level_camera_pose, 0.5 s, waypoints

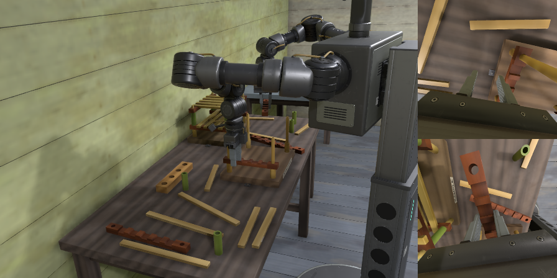R 247 533 1751, 0 100 0, 99 0 -17, 28. L 68 599 1287, 1 100 0, 41 0 91, 44. Base. Camera 715, -2 37 93, 100 6 0
R562633688500600500599500483028 L517650572501600500541500591044 B500500500

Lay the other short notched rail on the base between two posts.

R560623667500600500591500542000 L480657541501600500547500588044
